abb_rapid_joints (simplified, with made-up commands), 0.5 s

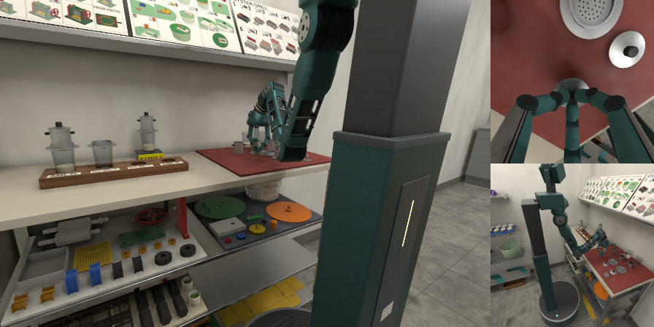R joints 20 18 124 21 -105 159, 456 -99 69, 0 -1 -100, -98 -21 0, 10, tips 0 -13 152, 11 7 153, -12 7 153. Torso joints 636. Base. Camera -342 496 266, 80 -54 -26, -55 -84 3
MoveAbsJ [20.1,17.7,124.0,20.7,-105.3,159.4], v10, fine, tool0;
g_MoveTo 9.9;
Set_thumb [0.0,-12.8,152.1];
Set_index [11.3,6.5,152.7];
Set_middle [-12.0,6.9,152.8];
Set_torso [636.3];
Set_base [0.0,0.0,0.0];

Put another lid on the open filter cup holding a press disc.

MoveAbsJ [19.3,30.4,108.6,28.9,-106.5,150.2], v150, fine, tool0;
g_MoveTo 0.0;
Set_thumb [0.0,-3.4,147.2];
Set_index [-3.4,-1.8,144.3];
Set_middle [2.9,-1.4,144.3];
